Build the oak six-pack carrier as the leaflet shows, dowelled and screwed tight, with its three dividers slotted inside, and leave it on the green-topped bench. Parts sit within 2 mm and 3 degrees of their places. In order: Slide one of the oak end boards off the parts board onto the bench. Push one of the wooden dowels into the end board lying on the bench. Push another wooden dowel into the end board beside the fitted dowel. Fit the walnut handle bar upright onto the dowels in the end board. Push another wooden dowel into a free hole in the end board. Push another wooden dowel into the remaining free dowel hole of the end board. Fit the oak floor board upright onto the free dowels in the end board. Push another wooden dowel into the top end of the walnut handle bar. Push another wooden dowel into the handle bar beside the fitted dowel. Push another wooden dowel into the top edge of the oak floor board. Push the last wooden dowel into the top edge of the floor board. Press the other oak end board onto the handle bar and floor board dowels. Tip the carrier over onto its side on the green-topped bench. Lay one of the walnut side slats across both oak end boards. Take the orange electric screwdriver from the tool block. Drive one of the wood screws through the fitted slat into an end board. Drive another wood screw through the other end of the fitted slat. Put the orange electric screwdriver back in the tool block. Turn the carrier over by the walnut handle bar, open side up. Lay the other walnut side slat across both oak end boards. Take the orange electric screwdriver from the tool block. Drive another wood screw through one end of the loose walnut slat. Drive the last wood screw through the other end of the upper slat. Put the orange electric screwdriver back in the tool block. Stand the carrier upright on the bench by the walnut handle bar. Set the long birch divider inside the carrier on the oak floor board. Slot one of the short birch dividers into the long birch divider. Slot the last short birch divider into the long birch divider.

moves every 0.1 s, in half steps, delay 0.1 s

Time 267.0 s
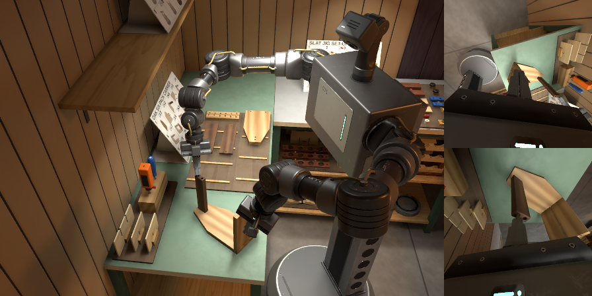C539 R467752520504593462599502514000e487681601 L510734437474595516420469552000e564645382

R501494502
R501478502
R502464506500502500520
R510460535500514500500
R517468569500526500500
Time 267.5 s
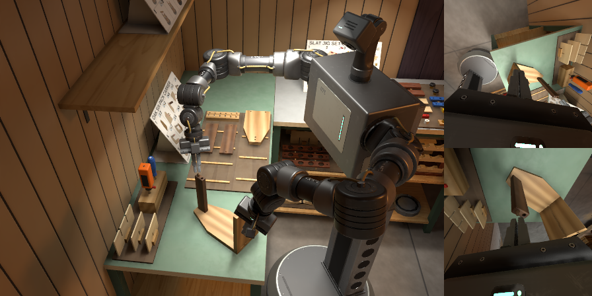C539 R468747522504593463599500511018e487678604 L509735436474595516420469551000e564645382

R522480597500536500500
R527492611500540500500
R528498612500542500500
R527502611500542500500
R527506611500542500500
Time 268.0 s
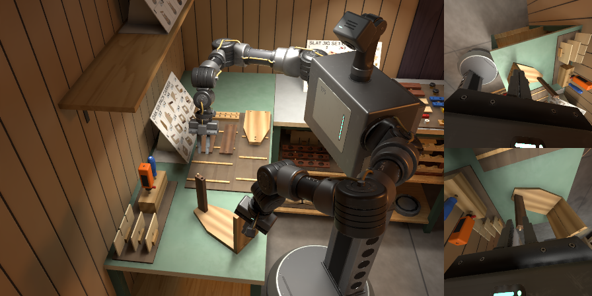C539 R473745547491593464598501479020e498678629 L509734437474595516420469552000e564645382

R527512611499542498500
R526520616500542497500
R524528618500540497500e578502587
R521536617500540500500e584496585
R521540617500540500500e589502577
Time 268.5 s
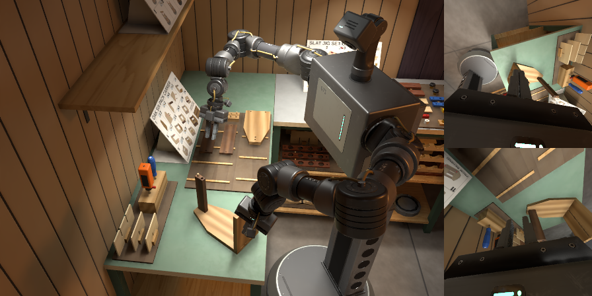C539 R479750575481593469585500447020e516678652 L509734437474595516420469552000e564644382

R522544614500540500500e591506570
R522542612500538500500e591500563
R522546614500538500500e590492554
R521546613500538500500
R520546615500538500500
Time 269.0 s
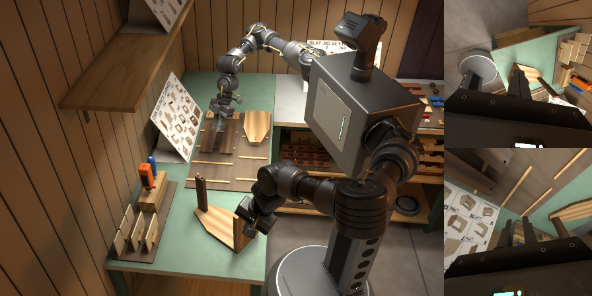C539 R484759599472593476566500425020e533679664 L509735437474595516420469552000e564645382

R520546615500538500500
R522546614500538500500
R522546614500538500500
R522546614501538502500
R523546616501538502500
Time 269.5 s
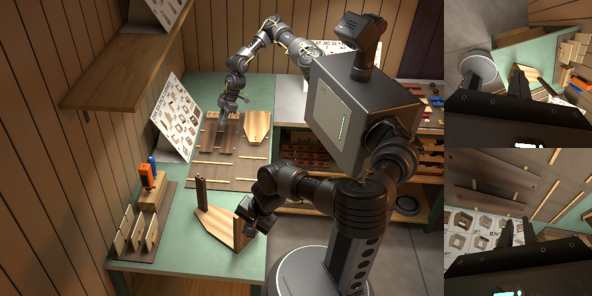C539 R489771630466593487536500407020e553673673 L509734437474595516420469552000e564645382

R522546614500538500500
R523546616500538500500e530494508
R522546614500538500500
R525546615500538500500
R522544612501536502500
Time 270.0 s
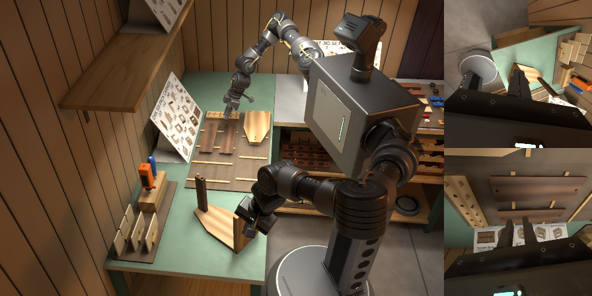C539 R495783658464593498505500400020e559671674 L509734437474595516420469552000e564645382

R522546607501532502500
R518546595500524500500
R514544583502516499500
R509536562
R507528544
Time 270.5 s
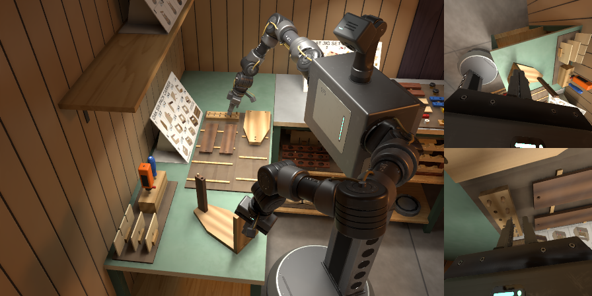C539 R499793679464593505487500401020e556674674 L509735437474595516420469552000e564645382

R505516524
hold
hold
hold
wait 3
R502508499498502501500
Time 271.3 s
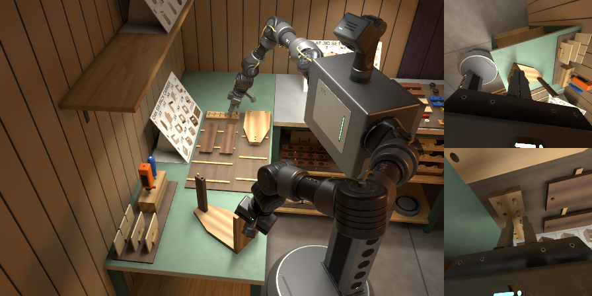C539 R499795682464593505487501401020e555676673 L509735437474595516420469552000e564645382

R502516496
R504522495
R501520494500500503500
R502514496
hold
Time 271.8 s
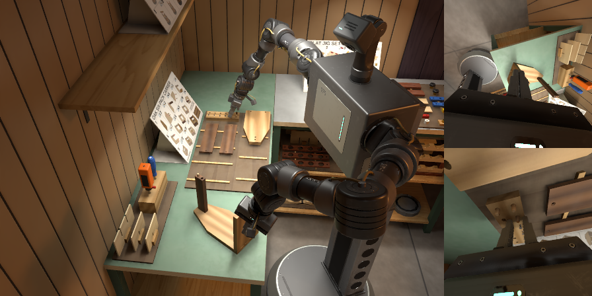C539 R500799681463593505486499401020e553678673 L509735437474595516420469552000e564645382

hold
R502500499500500500480
hold
hold
hold
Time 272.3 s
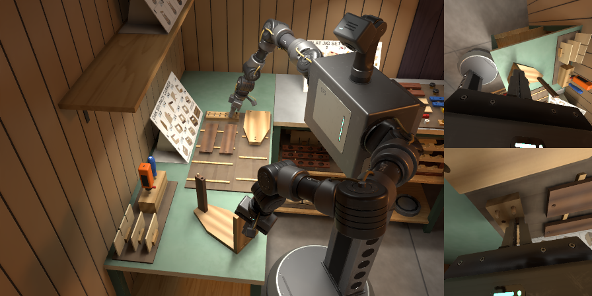C539 R500799681463593505486500401007e553678673 L509735437474595516420469552000e564645382

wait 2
R499484498
R498466497
R496442488500496500500
R495432469500490500500
R490436434500478500500e540470508 Le499500498
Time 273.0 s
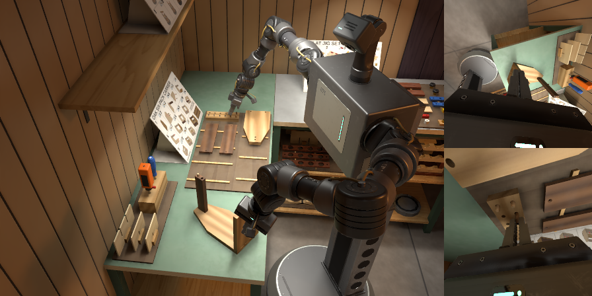C539 R499792680463593504487500401006e559672674 L509735437474595516420469552000e564645382

R485450403500468500500
R477456381500462500500
R479460380499460498500
R477460381499460498500
R479460380500460500500
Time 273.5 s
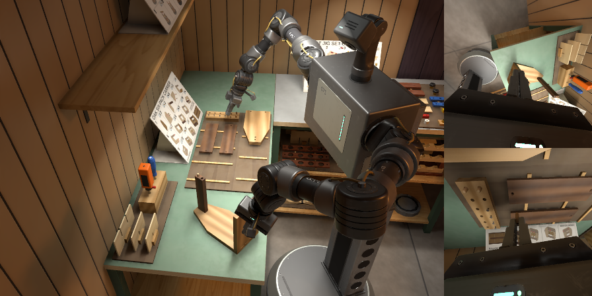C539 R495780656463593494515500401006e561670675 L509735437474595516420469551000e564645382

R479458380500462500500
R479458380500462500500
R480460382499462498500
R481460379499460498500
R480460382500460500500
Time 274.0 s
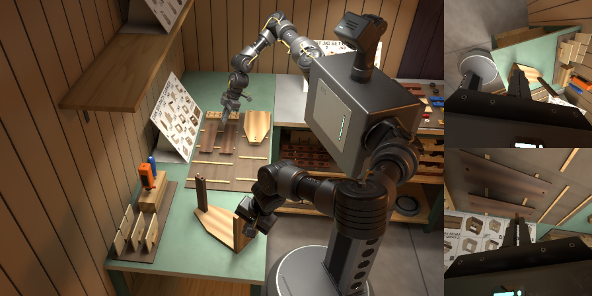C539 R490770627467593483545500411006e553674673 L509735437474595516420469552000e564645382

R480458382500460500500
R482458381500460500500
R481458379499462498500e415522462
R480460382500462500500e409514454
R479460380500460500500
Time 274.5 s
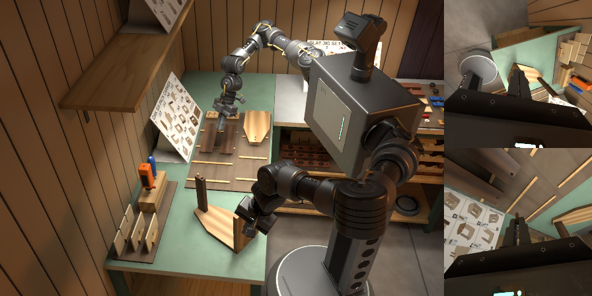C539 R486760598474593473572500430006e534679665 L509734437474595516420469552000e564645382

R483460382500460500500
R482458381499462498500
R482460381500460500500
R479464380500460500500
R477470381500458500500
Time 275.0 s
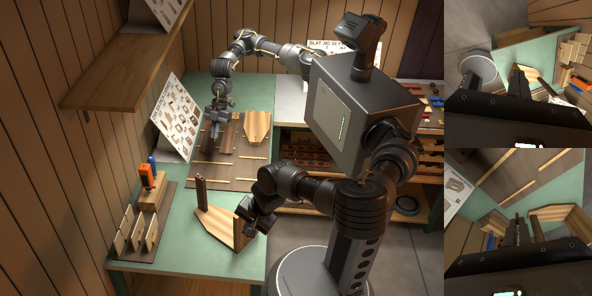C539 R482752573483593466589499454006e516680652 L509735437474595516420469552000e564645382

R473474382500458500500
R471480383500456500500
R471484386500458500500
R469488387500458500500e442488389
R470492391500460500500e449476389
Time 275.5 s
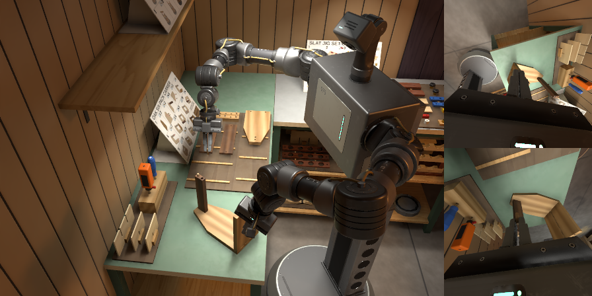C539 R475746545496593463599499488006e497680628 L509735437474595516420469552000e564645382

R477500398500466503500e456470396
R485510410500476503500e467484408
R494514429500486503500
R501516450
R503512476
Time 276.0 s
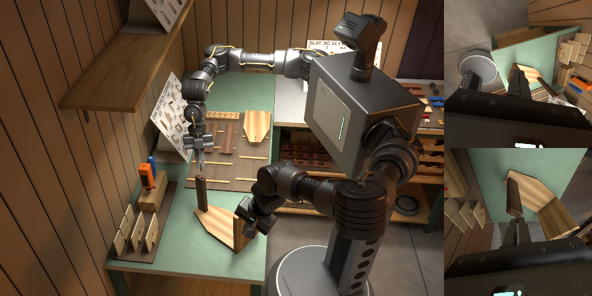C539 R470747520505593463599500514006e487676602 L509735436474595516420469551000e564645382

hold
R501502502
hold
hold
hold
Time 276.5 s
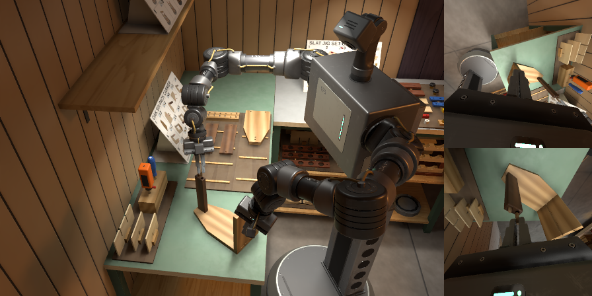C539 R471748518505593463599500514006e487677601 L509735437474595516420469552000e564645382

hold
hold
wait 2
R501502494
R501504492
R501506492
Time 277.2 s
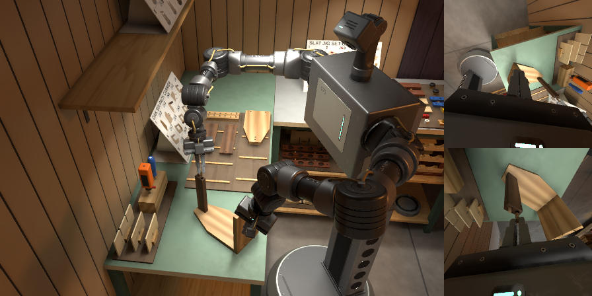C539 R471749518505593463599500514006e487677600 L509735437474595516420469552000e564645382

hold
R500506500
R500506500
R501508502
R500506500
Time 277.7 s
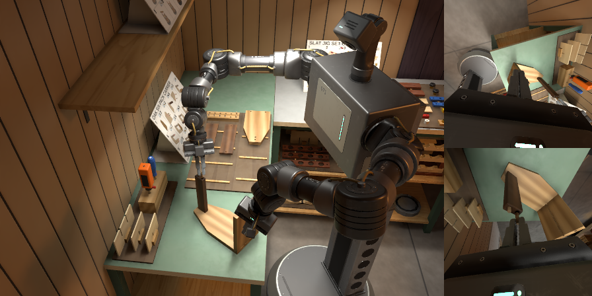C539 R471750517505593463599500514006e487678600 L509735437474595516420469552000e564645382

R500506500
hold
R500502500
hold
hold
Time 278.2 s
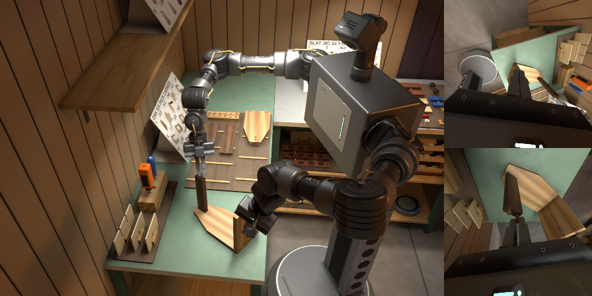C539 R471751517505593463599500514006e487679600 L509734437474595516420469552000e564645382

R500506497
R500510497
R502514499
R500514500500500500510
R500510500502500499508
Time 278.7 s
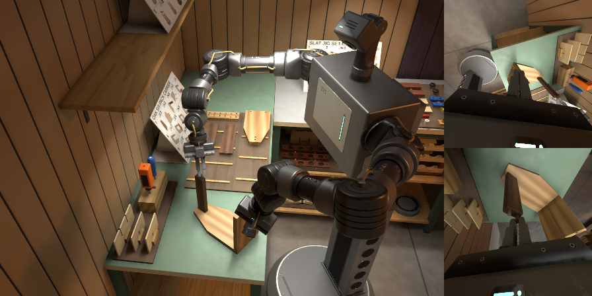C539 R471752517505593462599500514006e487679600 L509734437474595516420469552000e564645382

R500506497
R500502497
R499494498
R500488500
R502480499
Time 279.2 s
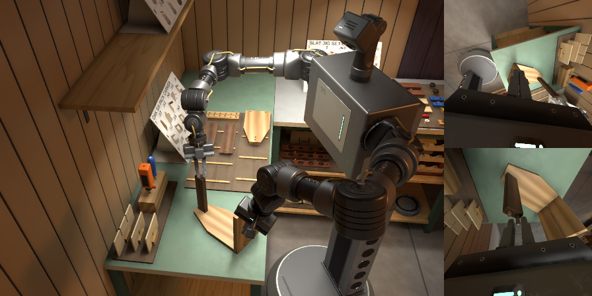C539 R471752517506593463599499514014e487679599 L509735436474595516420469552000e564645382

R502474496
R501476494
R501484494
hold
R500498500
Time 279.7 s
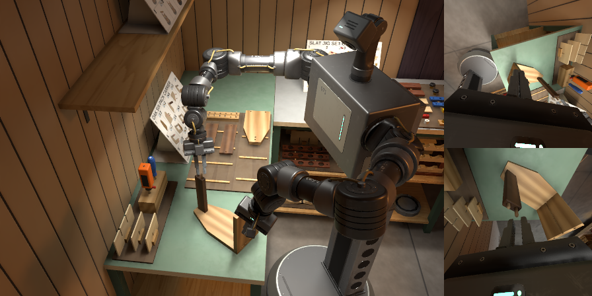C539 R471748516505593463599500514014e486676599 L509735436474595516420469552000e564645382

R501500502500500500486
hold
hold
hold
R500502500
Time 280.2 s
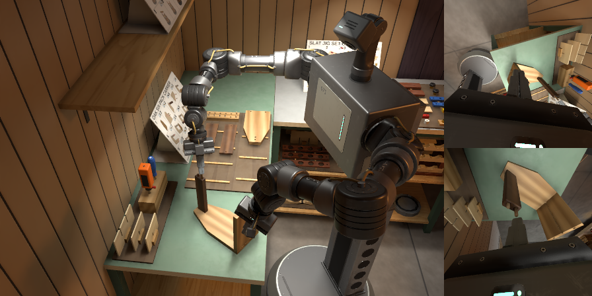C539 R471748516505593463599499514000e486676599 L509735437474595516420469552000e564645382

R500510500
R500520500
R500526500
R501528502
R501538502
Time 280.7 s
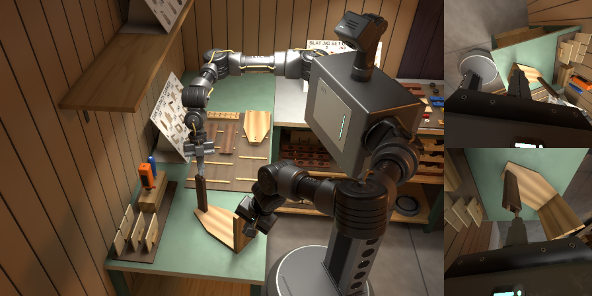C539 R471749516505593463599500514000e486678599 L509734437474595516420469552000e564645382

R500544500
R500546500
R501548502
R500546503
hold
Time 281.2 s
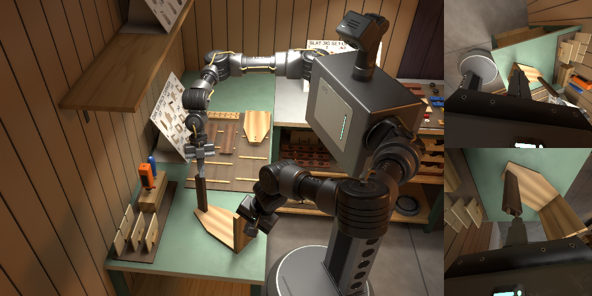C539 R471752516504592462599501514000e487680599 L510734437474595516420469552000e564645382

R500542503502500496500
hold
hold
R500528503
R501518502
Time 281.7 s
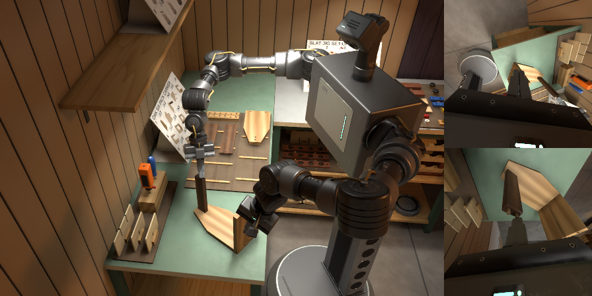C539 R471752516505592461599501514000e487680599 L510734437474595516420469552000e564645382

R501506502
R501492502
R501476502
R503462508500502500520
R510460535500512500500
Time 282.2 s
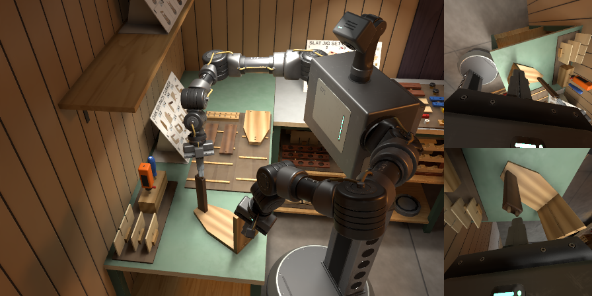C539 R471750516506593463599499514000e486679599 L508735436474595516420469552000e564645382

R516470567500526500500
R518480595500536500500
R520492608500540500500
R522498612500540500500
R525502612500542500500
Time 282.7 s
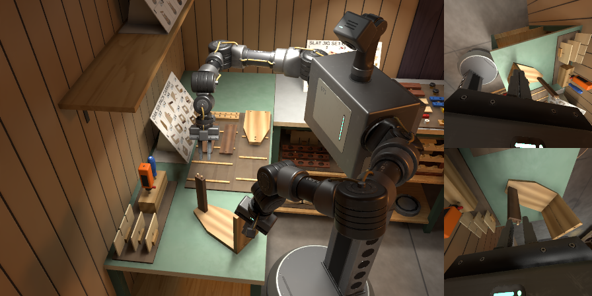C539 R475744535496593462599500489020e491676616 L509734437474595516420469552000e564645382

R524506610500542500500e557500602
R525510612500540500500e565500599
R525518615499540498500e573498600
R524524618500540497500e578504594 Le500496503
R524534618500538497500e583512586
